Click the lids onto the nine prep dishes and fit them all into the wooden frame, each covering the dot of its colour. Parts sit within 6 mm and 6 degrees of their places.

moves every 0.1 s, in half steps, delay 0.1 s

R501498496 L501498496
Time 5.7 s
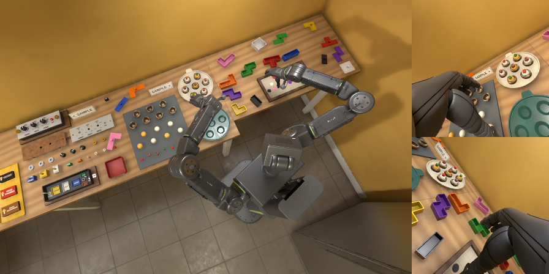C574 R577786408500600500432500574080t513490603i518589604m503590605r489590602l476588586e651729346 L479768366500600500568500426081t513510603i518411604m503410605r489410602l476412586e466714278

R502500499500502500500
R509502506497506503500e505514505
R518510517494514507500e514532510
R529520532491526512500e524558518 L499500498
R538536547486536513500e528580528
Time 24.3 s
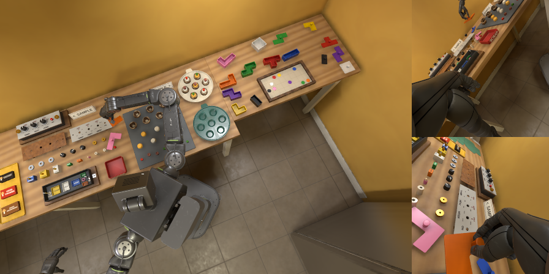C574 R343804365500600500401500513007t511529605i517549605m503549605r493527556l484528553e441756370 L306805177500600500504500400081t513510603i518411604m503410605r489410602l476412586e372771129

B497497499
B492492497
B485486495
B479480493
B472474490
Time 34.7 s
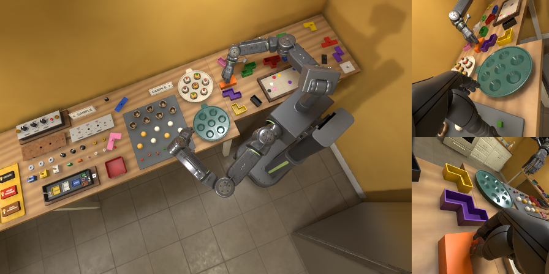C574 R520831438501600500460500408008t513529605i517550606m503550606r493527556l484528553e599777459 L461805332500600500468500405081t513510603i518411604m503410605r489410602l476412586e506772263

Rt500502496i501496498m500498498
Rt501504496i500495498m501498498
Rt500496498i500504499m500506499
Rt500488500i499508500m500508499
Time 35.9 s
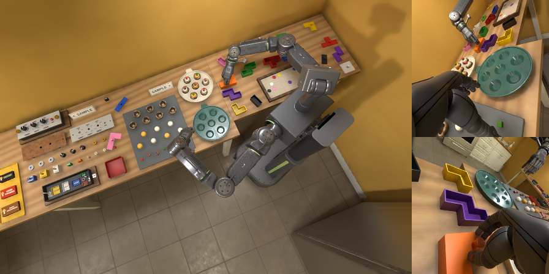C574 R520831438501600499460500408027t512520605i518561605m503560605r493527556l484528553e599777460 L461805332500600500468500405081t513510603i518411604m503410605r489410602l476412586e506772263

Rt501501500
hold
Rt501499499
Rt501498499
R504498501500502500500t501497499
R504496501501508502500t500499500
R504492501501518502500
R502494500501536502500t499501501e532482514
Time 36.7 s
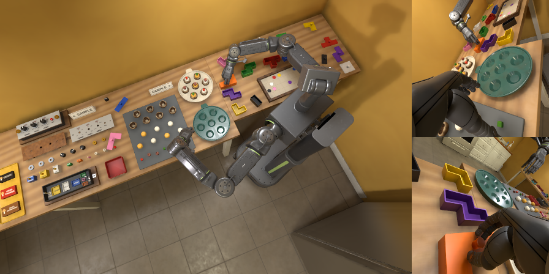C574 R520831438501600500459500409028t513519604i518560605m503560605r493527556l484528553e600777460 L461805332500600500468500405081t513510603i518411604m503410605r489410602l476412586e506772263

R502496500501556502500
R502498500500570502500
R502498499500578502500
R502498499500582502500e530446514 Le498502501
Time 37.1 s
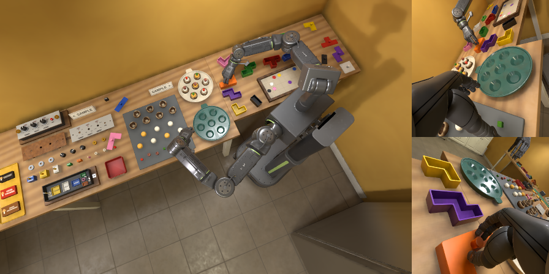C574 R520830438500600501435501424028t513520605i518560605m503560605r493527556l484528553e606773463 L461805332500600500468500405081t513510603i518411604m503410605r489410602l476412586e506771263

R502498499500584500500
R502498499500584502500
R502498499498584501500
R503498497498584501500
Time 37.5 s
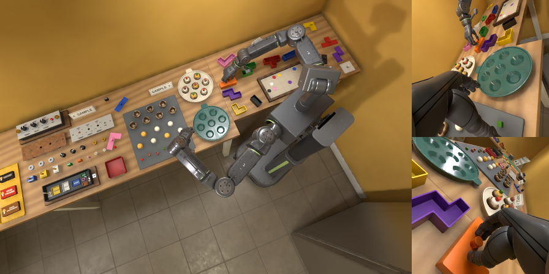C574 R520830438500600501407501464027t513520605i518560605m503560605r493527556l484528553e609763464 L461805332500600500468500405081t513510603i518411604m503410605r489410602l476412586e506771263

R500498498498584500500
R498496500500584502500
R498496501501586502500
R500498500501586502500e466512487
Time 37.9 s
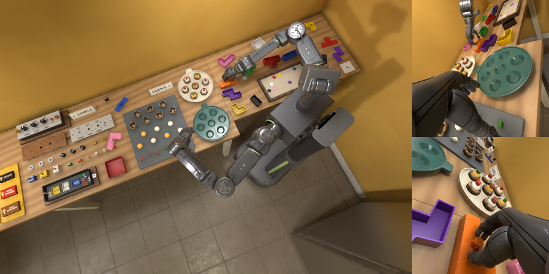C574 R520830438501600500401501512027t513520605i518560605m503560605r493527556l484528553e607759463 L461805332500600500468500405081t513510603i518411604m503410605r489410602l476412586e506771263

R500498500500586502500
R500498500500584500500e447502474
R502498500500584500500e435484463
R502500500500580498500e431458454
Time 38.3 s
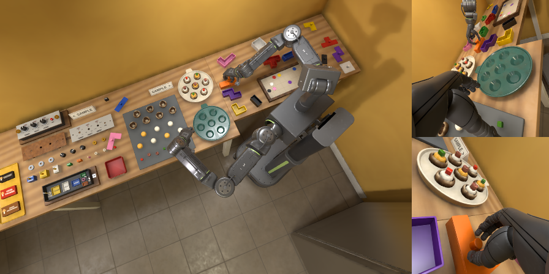C574 R519830438500600500419500559027t513520605i518560605m503560605r493527556l484528553e601761460 L461805332500600500468500405081t513510603i518411604m503410605r489410602l476412586e506771263

R502500500500574500500e429446445
R502498500500560500500e443446449
R502498500502542500500e455458456
hold
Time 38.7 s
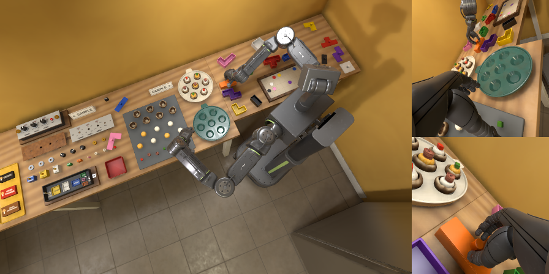C574 R519830438499600500452500588027t513520605i518560605m503560605r493527556l484528553e590753453 L461805332500600500468500405081t513510603i518411604m503410605r489410602l476412586e506771263

R504498499500510498500
hold
hold
R502500500
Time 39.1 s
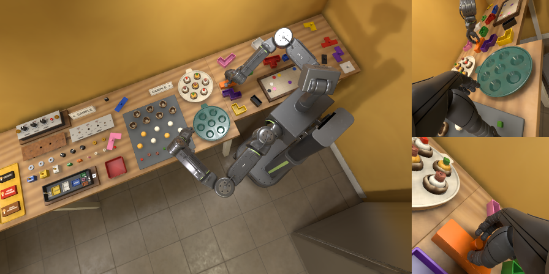C574 R519830438500600500462500592027t513520605i518560605m503560605r493527556l484528553e587750449 L461805332500600500468500405081t513510603i518411604m503410605r489410602l476412586e506771263

Rt500507500i500494500m500493500
Rt500510500i500492501m500491501
Ri500491500m500490500
Ri500493500
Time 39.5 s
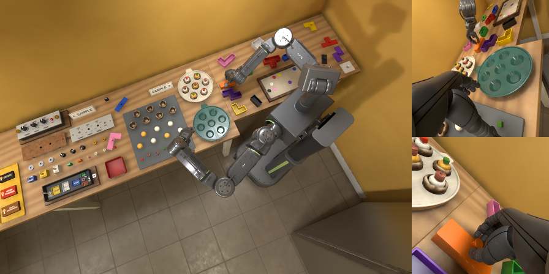C574 R519830438500600500462500592015t513526605i518554606m503553606r493527556l484528553e587750449 L461805332500600500468500405081t513510603i518411604m503410605r489410602l476412586e506771263

Rt500504499i500496499
Rt500505499i500496499
Rt500506498i499495498m501498500
Rt500507498i499494497
Rt500507498i499493497m501497499
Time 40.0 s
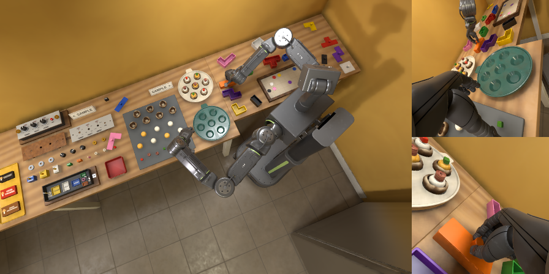C574 R519830438500600500462500592008t512529605i518550606m503550606r493527556l484528553e587750449 L461805332500600500468500405081t513510603i518411604m503410605r489410602l476412586e506771263

Rt501508498i499492497
Rm500496498
hold
hold
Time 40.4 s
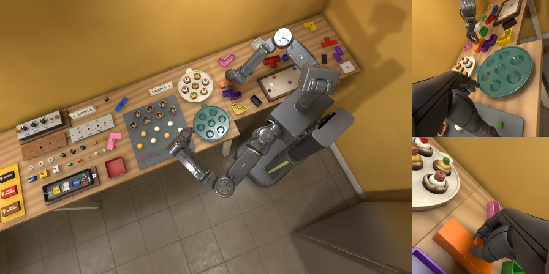C574 R519830438500600500462500592007t512529605i517549605m504549605r493527556l484528553e587750449 L461805332500600500468500405081t513510603i518411604m503410605r489410602l476412586e506771263

R502482500
R502460500
R502426500e511444488
R504400499500498500500e521418483
R508384502500496500500e531412483
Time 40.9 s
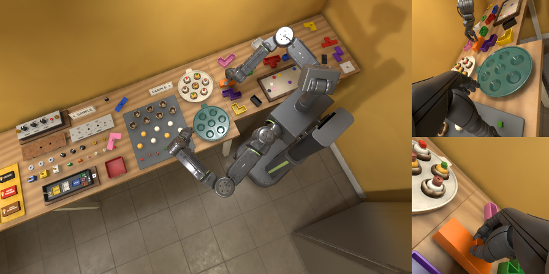C574 R519825438500600500462500592007t512529605i517549605m504549605r493527556l484528553e588747449 L461805332500600500468500405081t513510603i518411604m503410605r489410602l476412586e506771263

R517388504500492500500e542418488
R533416515500486500500e554428497
R554448524502478500500e569446513
R576476533502468500500e592472537
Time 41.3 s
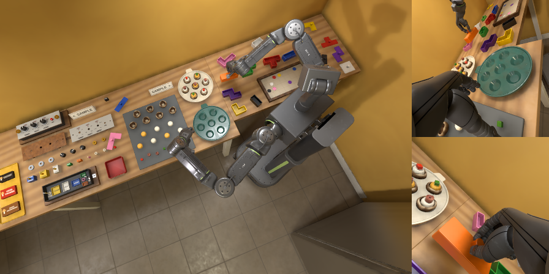C574 R521807439500600500458500591007t512529605i517549605m504549605r493527556l484528553e595732447 L461805331500600500468500405081t513510603i518411604m503410605r489410602l476412586e506771263

R593490540502460500500e616498556
R605496543500452500500
R614498541500448500500
R619498536500446498500e667538548
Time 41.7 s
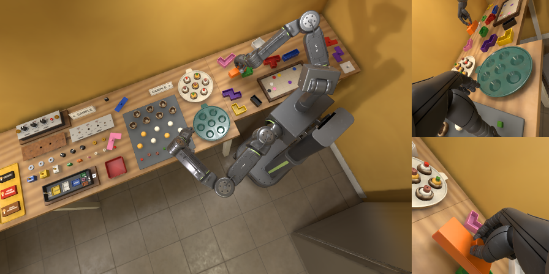C574 R535804445499600501439498579007t512529605i517549605m504549605r493527556l484528553e614729455 L461805332500600500468500405081t513510603i518411604m503410605r489410602l476412586e506771263

R622498530502446499500e678560538
R625500527502444500500e690588524
R630500524502444500500e697602502
R637500520500444500500e694614474
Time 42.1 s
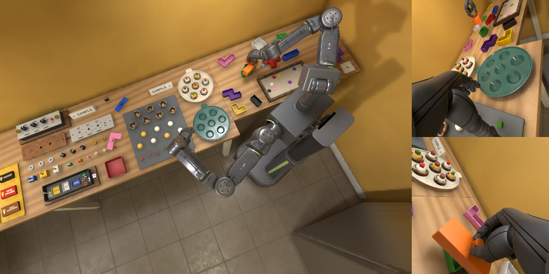C574 R556803451499600502417498555007t512528605i517549605m504549605r493527556l484528553e645738462 L461805332500600500468500405081t513510603i518411604m503410605r489410602l476412586e506771263

R645500515500446498500e689622446
R648498508500446500500
R654498503502444500500
R658498496500444500500
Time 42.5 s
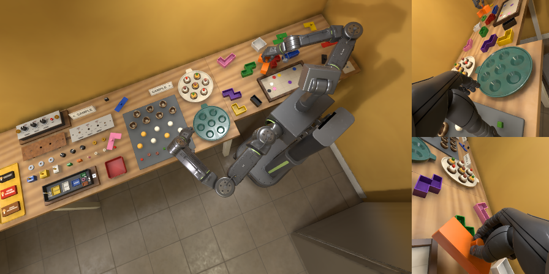C574 R580804454497600502403497525007t512528605i517549605m504549605r493527556l484528553e678759455 L461805332500600500468500405081t513510603i518411604m503410605r489410602l476412586e506771263

R663500491500442500500
R666500486498442500500e583600366
R671500483500442500500e569562365
R674502479499446498500e561506369
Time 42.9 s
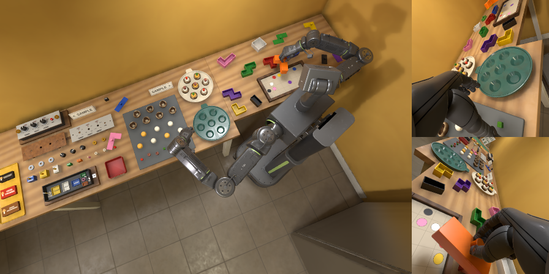C574 R607804453495600502400495492007t512528605i517549605m504549605r493527556l484528553e699781432 L461805332500600500468500405081t513510603i518411604m503410605r489410602l476412586e506771263

R668506478499452498500e561438371
R647518479499460498500e549410386
R619532484499468498500e531408415
R581540489499478498500e514426450
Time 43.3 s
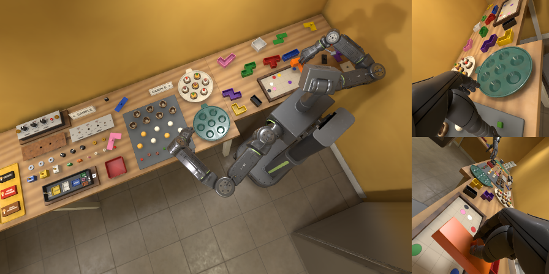C574 R635805449494600501407495464007t512528605i517549605m504549605r493527556l484528553e709778409 L461805332500600500468500405081t513510603i518411604m503410605r489410602l476412586e506771263

R549538494e505446472
R523524498499494498500e503464488
Re500484498
hold
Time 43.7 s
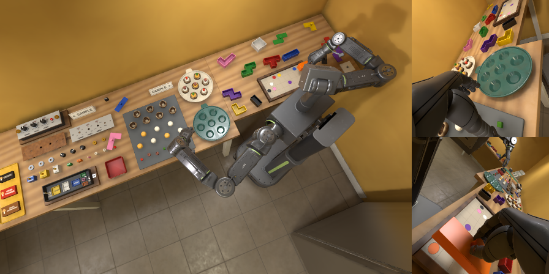C574 R646812448494600500411495455007t512528605i517549605m504549605r493527556l484528553e711768402 L461805332500600500468500405081t513510603i518411604m503410605r489410602l476412586e506771263

hold
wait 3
R500500500
R498500500
hold
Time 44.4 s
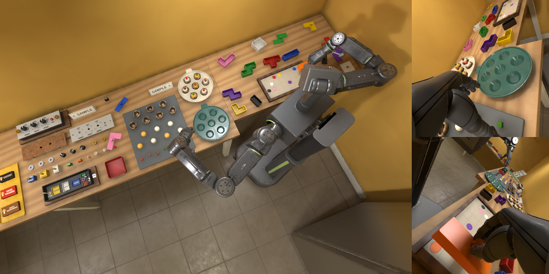C574 R646812448495600500411495454007t512528605i517549605m504549605r493527556l484528553e711767402 L461805332500600500468500405081t513510603i518411604m503410605r489410602l476412586e506771263

hold
hold
R498518500506500500500e498488500
R496538501511500499500e498478500
R496554501511498499500e500468502
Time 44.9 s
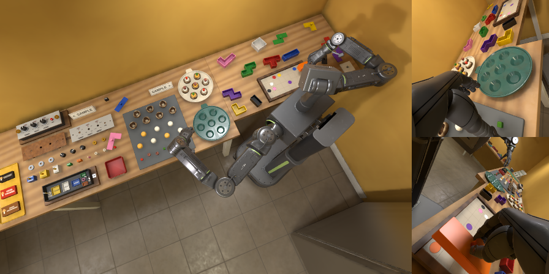C574 R646813448495600501411496454007t512528605i517549605m504549605r493527556l484528553e711766402 L461805332500600500468500405081t513510603i518411604m503410605r489410602l476412586e506771263

R496554501508498500500e498468508
R498552500506498500500e497478512
R500546500
R504534499
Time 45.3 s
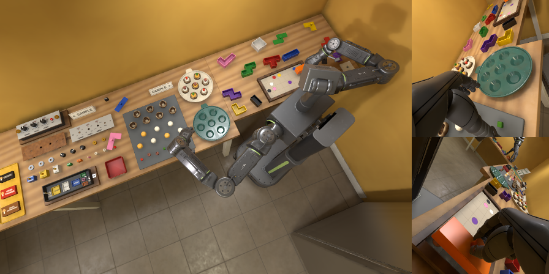C574 R645822448495600506412499453007t512528605i517549605m504549605r493527556l484528553e711761403 L461805332500600500468500405081t513510603i518411604m503410605r489410602l476412586e506771263

R506522500500502500500
R507512498
hold
hold
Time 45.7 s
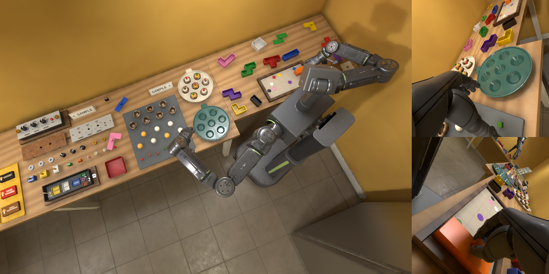C574 R645827448496600506411499454007t512528605i517549605m504549605r493527556l484528553e711761404 L461805332500600500468500405081t513510603i518411604m503410605r489410602l476412586e506771263

hold
Rt500493500i500507500m500507500
Rt501483499i499508500m501508499
Rt502482498i498508499m501508498
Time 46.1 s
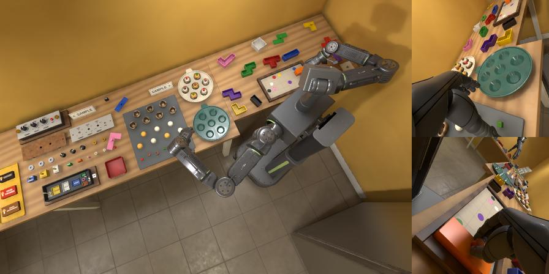C574 R646827448496600506411499454012t512526605i517551605m504551605r493527556l484528553e711761404 L461805332500600500468500405081t513510603i518411604m503410605r489410602l476412586e506771263

Rt500487498i499508499m500510499
Rt499500500i501506500m499505501
Rt499506501i502503501
Rt500507501
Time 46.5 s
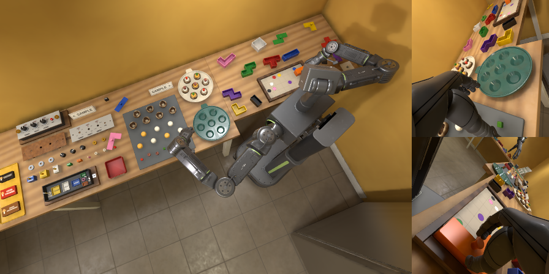C574 R646827448496600506411499454035t513513604i516560604m504561605r493527556l484528553e711761404 L461805332500600500468500405081t513510603i518411604m503410605r489410602l476412586e506771263

Rt500505501
Rm500499500
hold
Rt500501500
hold
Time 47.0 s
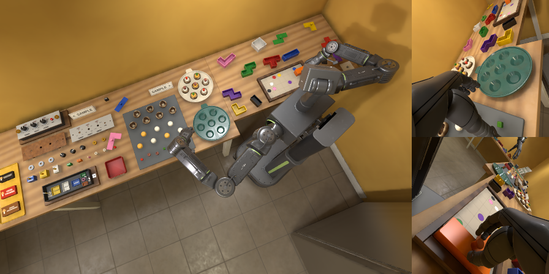C574 R646827448496600506411499454028t513520605i517560605m503560605r493527556l484528553e711761404 L461805332500600500468500405081t513510603i518411604m503410605r489410602l476412586e506771263

hold
R502482500
R502462500500502500500
R502442509500506500500
R505438520500516500500
R512454544500532500500
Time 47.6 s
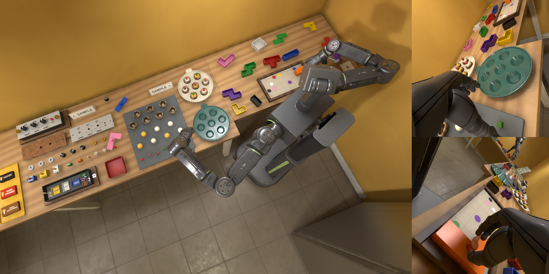C574 R646822448496600507411499455027t513520605i517560605m503560605r493527556l484528553e711761402 L461805332500600500468500405081t513510603i518411604m503410605r489410602l476412586e506771263

R518476568498548500500
R523494596498562500500
R528500618498572500500
R531500631498578500500
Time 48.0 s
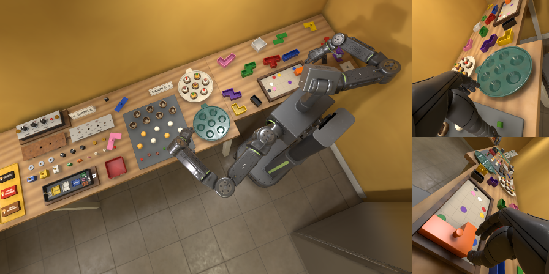C574 R648816458498600506403499478027t513520605i517560605m503560605r493527556l484528553e711759403 L461805331500600500468500405081t513510603i518411604m503410605r489410602l476412586e506771263

R534500638498582500500
R534500638498582500500
R533500640500582500500
R534500638500582500500
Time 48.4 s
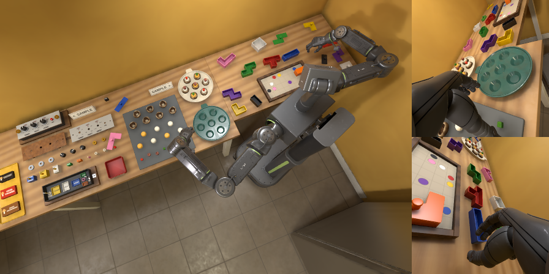C574 R654816481501600504403500524027t513520605i517560605m503560605r493527556l484528553e709758412 L461805332500600500468500405081t513510603i518411604m503410605r489410602l476412586e506771263

R534500638502582500500
R534500638501582502500
R534500638501582502500
R534500638501582502500
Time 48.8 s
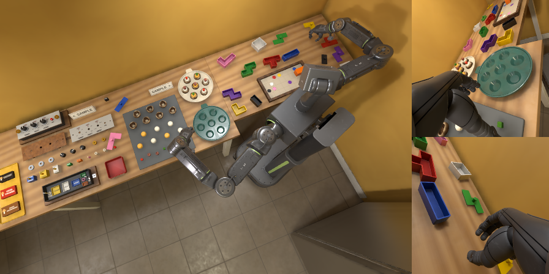C574 R660816505502600502425500567027t513520605i517560605m503560605r493527556l484528553e704757423 L461805332500600500468500405081t513510603i518411604m503410605r489410602l476412586e506771263

R536500639500582500500
R534506638502582500500
R535518634502580500500
R530540621502576500500
